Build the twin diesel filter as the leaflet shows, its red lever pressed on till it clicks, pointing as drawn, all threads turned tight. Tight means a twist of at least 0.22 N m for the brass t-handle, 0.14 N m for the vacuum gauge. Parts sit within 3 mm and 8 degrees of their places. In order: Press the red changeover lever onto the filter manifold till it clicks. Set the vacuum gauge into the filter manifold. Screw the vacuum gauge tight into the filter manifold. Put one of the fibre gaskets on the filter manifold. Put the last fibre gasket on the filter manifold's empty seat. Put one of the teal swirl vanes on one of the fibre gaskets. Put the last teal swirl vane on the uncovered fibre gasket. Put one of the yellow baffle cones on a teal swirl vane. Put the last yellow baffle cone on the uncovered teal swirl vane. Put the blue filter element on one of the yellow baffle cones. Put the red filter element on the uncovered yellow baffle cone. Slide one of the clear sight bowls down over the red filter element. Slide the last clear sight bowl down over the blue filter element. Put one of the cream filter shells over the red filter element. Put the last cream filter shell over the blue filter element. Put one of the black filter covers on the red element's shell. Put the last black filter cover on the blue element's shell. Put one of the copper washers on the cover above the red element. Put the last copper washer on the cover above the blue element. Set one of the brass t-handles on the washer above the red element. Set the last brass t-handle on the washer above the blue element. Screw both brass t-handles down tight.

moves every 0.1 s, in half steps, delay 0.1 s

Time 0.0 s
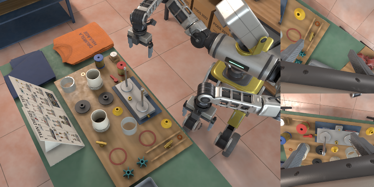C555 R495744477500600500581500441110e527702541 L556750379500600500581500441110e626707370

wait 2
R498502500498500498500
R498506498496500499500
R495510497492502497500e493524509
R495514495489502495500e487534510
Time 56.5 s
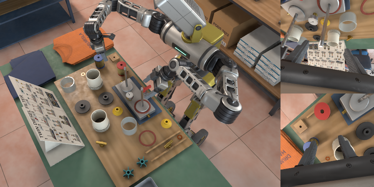C555 R445769493518598505520501402054e454729559 L504756424436576497504500400090e587714369

L503524433500508500500e569538487
L488556439500508500506
L476584441500506498500
L472602441500506498500
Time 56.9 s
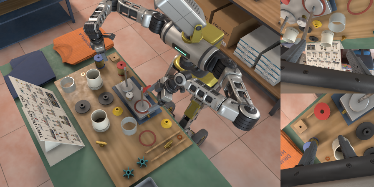C555 R445769493518598505520501402054e454729559 L503767409436577501498500400101e597724367

L471612439500506500500
L475614435500508502500
L489606437498508500500e514542498
L506596443498506500500e518530502
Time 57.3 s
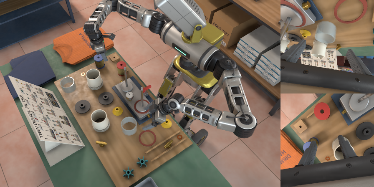C555 R445769493518598505520501402054e454729559 L498788397436577505493501400101e599735366

L514572458500504500500
L515548474
L508524487500502500500
L503508495
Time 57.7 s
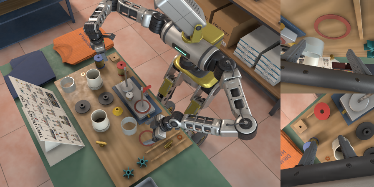C555 R445769493518598505520501402054e454729559 L501802389436577507490500401101e602739366

hold
hold
L498512502500498500500
L498524502
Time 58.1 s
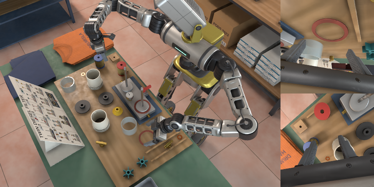C555 R445769493518598505520501402054e454729559 L501803389436577507490500401101e602739366

L498534502
L500538500
L500532500
L500518500500500500484
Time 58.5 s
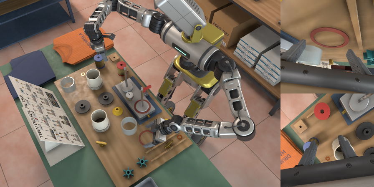C555 R445769493518598505520501402054e454729559 L501810389436577507490500401101e601743366

L500508500
hold
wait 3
L500502498
L500492498
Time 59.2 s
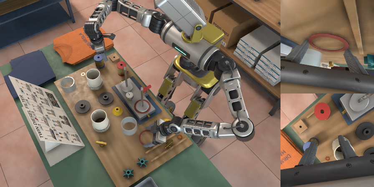C555 R445769493518598505520501402054e454729559 L501811389436576507490500401088e601743366

L500474498
L496440503
L489416508500502500500
L465408523500506500500
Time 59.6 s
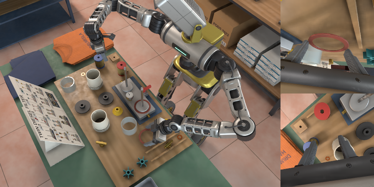C555 R445769493518598505520501402054e454729559 L500799390436577507490500401088e602738366

L443412542500508500500e439460498
L429416558500508500500e419456501
L427416569500510500500e410456508
L429416574500512502500e415456514
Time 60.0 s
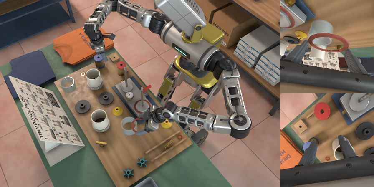C555 R445769493518598505520501402054e454729559 L488783399437577510484500401088e586729366

L436418577500512502500
L445416584500512500500
L454416589500512500500
L462414592500512502500
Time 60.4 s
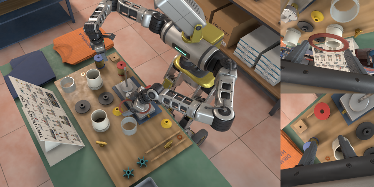C555 R445769493518598505520501402054e454729559 L473763419438577516474500403088e569719372

L470416593500512502500
L481426595500512500500
L489444596500512500500e454456545
L497474597500512500500
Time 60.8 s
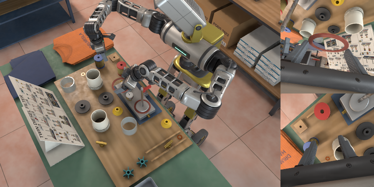C555 R445769493518598505520501402054e454729559 L469747439440577522466500406088e557710381

L505506598500512502500
L511542595502510502500
L516570587502510500500
L515588567500508500500
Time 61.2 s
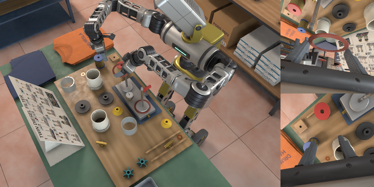C555 R445769493518598505520501402054e454729559 L470754460441576527459500409088e547709388

L512598545
L507612521500502500500
L500622502
L499620496
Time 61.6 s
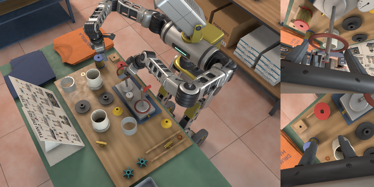C555 R445769493518598505520501402054e454729559 L472778466442576528457500410088e540720390

L500606498
L500576500
L500546500
L502522498500500500500
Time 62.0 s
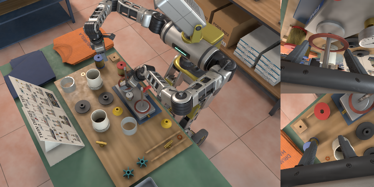C555 R445769493518598505520501402054e454729559 L472795465442576528457500410088e538732390

hold
hold
hold
L500504500
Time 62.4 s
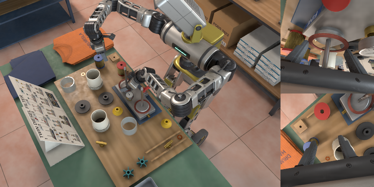C555 R445769493518598505520501402054e454729559 L472796465442576528457500410088e538733390

L502510500
L502514502
L502512500
L500512500
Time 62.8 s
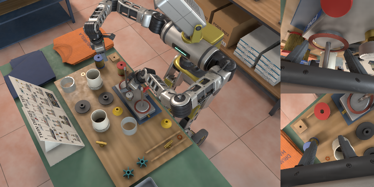C555 R445769493518598505520501402054e454729559 L472799465442576528457500410088e538734390

L500512500
L500512500
L500512500
L500510500
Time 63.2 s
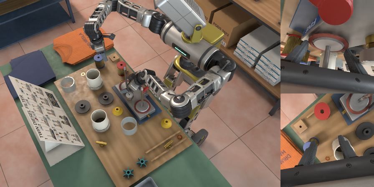C555 R445769493518598505520501402054e454729559 L472801465441576528456499410088e538736391

hold
hold
L502496498
L502486498
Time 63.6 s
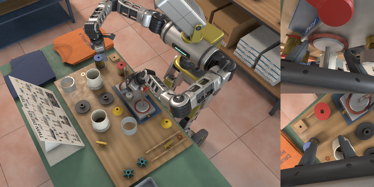C555 R445769493518598505520501402054e454729559 L472801466442577528456499410088e538736391

L500476498
L500476500
L500486500
L500494500
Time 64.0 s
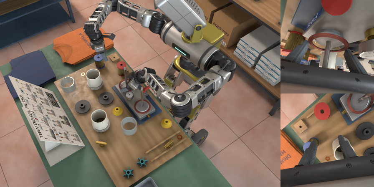C555 R445769493518598505520501402054e454729559 L472797465442576528457500410088e538733390

hold
hold
L500504500
L500508500
L500512500
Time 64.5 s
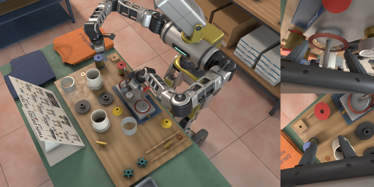C555 R445769493518598505520501402054e454729559 L472797465442576528457500410088e538733390

L498512500
L500512500
L500512500
L500514500
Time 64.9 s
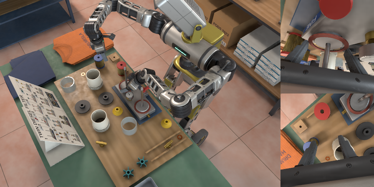C555 R445769493518598505520501402054e454729559 L472800465442576528457500410088e538735390

L500514500
hold
hold
L502506500
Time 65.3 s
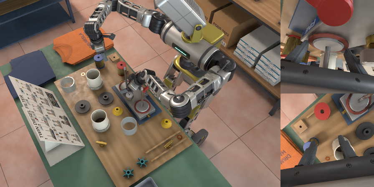C555 R445769493518598505520501402054e454729559 L472801465441576527456498410088e538736391

hold
L502506500504500497514
hold
hold
hold
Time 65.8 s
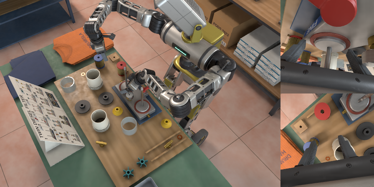C555 R445769493518598505520501402054e454729559 L472801466442577528455499411101e537736391

R499500496 L499502494
R502498488502504498500 L499488494
R506498473501508494500 L499468492504496499500
R513502450500514488500 L506432483504494499500
R519508431502520482497 L514404472500492500500
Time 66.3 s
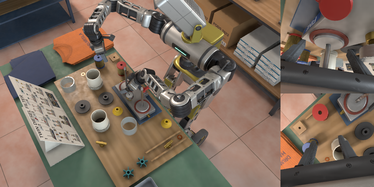C555 R447769487523597504514501401054e452728554 L473794464442577528458501409102e539731389

R525524414501524478500 L521384459500488500500
R527540403499528478494 L523382448500486500500e556416470
R527546399499530476500 L529402433500482500500e568430466
R527546399497530476493 L533424419500478500500
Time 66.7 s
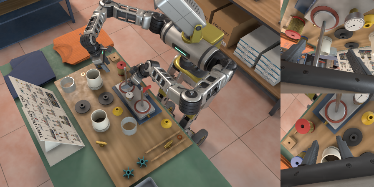C555 R452775470537593500497501400044e446728538 L477772455439576522466500406102e551714383

R527550399495530476500e487518437 L535442398500472500500
R527552399493530477500 L535452386500466500490
R525554400493530477500 L532454383500464498500
R525554402491530477500 L526458383500464498492
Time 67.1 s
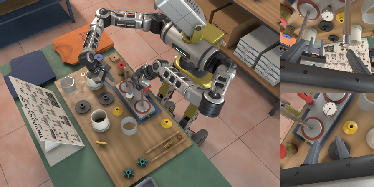C555 R458785449552585488475501403037e444734524 L485760433436576509487500401092e570709375

R523552414489526481500 L519484388500466498500e568498479
R519548429492522485500 L516516393500466500490e552510483
R512540452495516491500 L512546393500464500500
R504530473495508495500 L509566392500462500492
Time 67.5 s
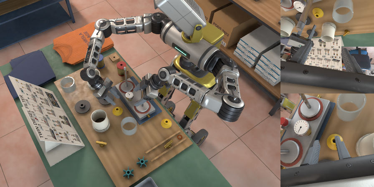C555 R463796432560576474459501409037e445742515 L489759409436576492513501401074e583712370

R501516490 L507570390498462500500
R500504498498502500500 L507570390498462498500
R500500500 L509568388500462498500
L509566388500462500500
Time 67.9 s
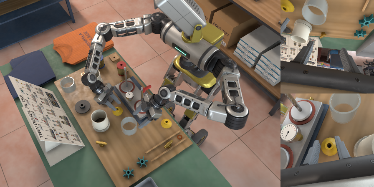C555 R463799429560575471456500410037e445743514 L491774386442577474540500408066e587721367

L511564387500462500500
L513564389498464500500e503528495
L512570410498470500500
L509574436500478500500
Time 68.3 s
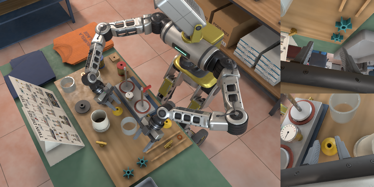C555 R463799429560575471456500410037e445743514 L494788362451577459563500423066e588728366

L507564465500488500500
L504544483500494500500
L501522496
L500508500
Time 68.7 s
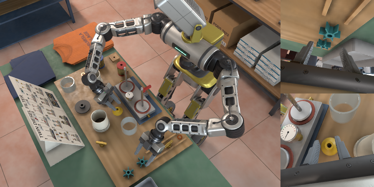C555 R463799429560575471456500410037e445743514 L496801355455577456570500428066e587733366

hold
hold
L500510500498500502500
L498522500
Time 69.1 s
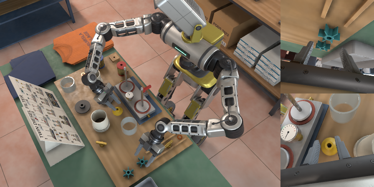C555 R463799429560575471456500410037e445743514 L495802355454576455570500428066e587734366

L500534500
L500536500
L500530500
L500518500500500500484
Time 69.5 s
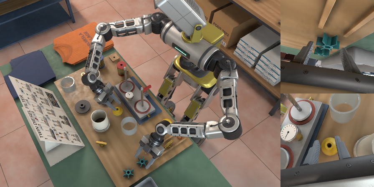C555 R463799429560575471456500410037e445743514 L495809355454576455570500428066e586737366

hold
L500502500
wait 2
L500500500500500500493
L500498500500500500504
L500486500
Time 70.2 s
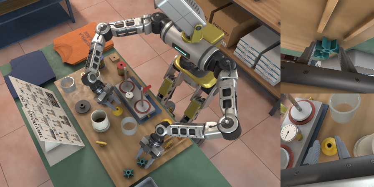C555 R463799429560575471456500410037e445743514 L495809355454576455570500428055e585738366

L499470504
L495454525500504500500
L490442548500508500500
L484436577500514500500e484460504
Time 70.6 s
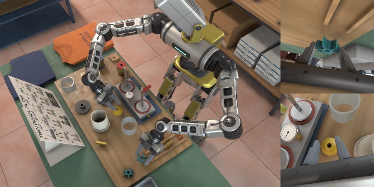C555 R463799429560575471456500410037e445743514 L494800360452576456568500426055e586734366

L479436600500518500500e476460505
L478436608500520500500
L478434608500520500500
L478432608500520500500
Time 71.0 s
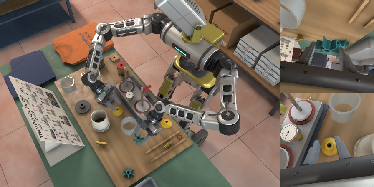C555 R463799429560575471456500410037e445743514 L489784385446576464555500417055e580726367

L478432608500520500500
L478432608500520498500
L478432608500520498500
L479436612500520500500
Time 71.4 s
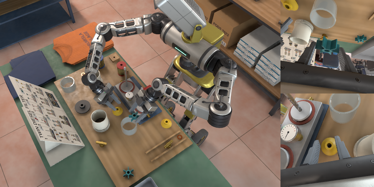C555 R463799429560575471456500410037e445743514 L484769408442576472542499409055e568717373

L477442614500522500500e441454542
L477446614500522500500e440456549
L478448616502522500500e443462552
L478448616502522500500
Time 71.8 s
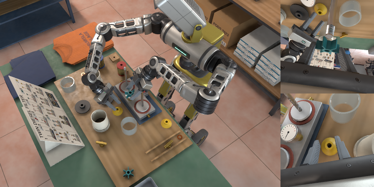C555 R463799429560575471456500410037e445743514 L480759430439577481529499404055e555707383

L477446612500520502500
L478450606500520502500
L481458597500518500500
L483486583500516500500
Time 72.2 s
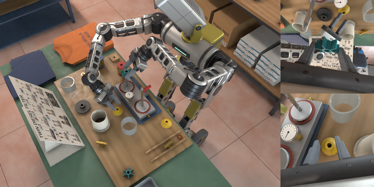C555 R463799429560575471456500410037e445743514 L475748456436577491513499401055e545701396

L487518568502512500500
L490532546502510500500
L494530527
L497518510500502502500
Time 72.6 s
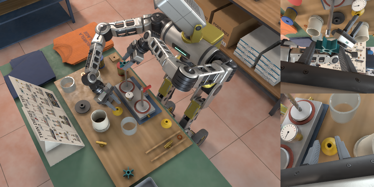C555 R463799429560575471456500410037e445743514 L473753464436577495508500400055e538703402

L501506504
hold
hold
L500504498
L497508496
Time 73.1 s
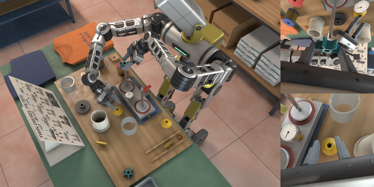C555 R463799429560575471456500410037e445743515 L473754465435576495507500400055e538703402

L497512496
L500516500
L500522500
L500532500
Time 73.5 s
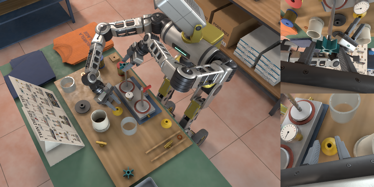C555 R463799429560575471456500410037e445743515 L472757464435576495508500400055e537705402

L500554500
L500576500
L500594500
L502602500
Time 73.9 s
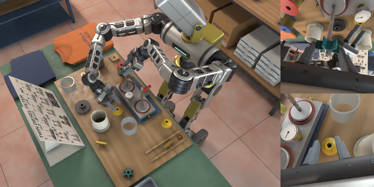C555 R463799429560575471456500410037e445743515 L472773464435576495508500400055e534712402

L500604500
L500594500
L502572500
L502552500
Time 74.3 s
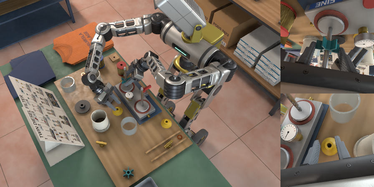C555 R463799429560575471456500410037e445743515 L473793464435576495508500400055e530723404

L500534500
L500520500
L500508500
hold
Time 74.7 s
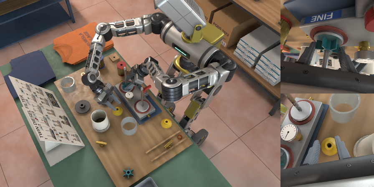C555 R463799429560575471456500410037e445743515 L472798464435576495508500400055e529726405

hold
L500502500500502498511
hold
L500502500500500500500
hold
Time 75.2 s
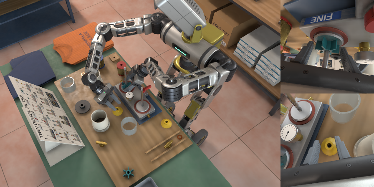C555 R463799429560575471456500410037e445744515 L472798464436577496507500400066e529726404

R500504500 L502492500
R500514500 L500476500
R500526500500500498500 L500446500
R500534500 L500414500
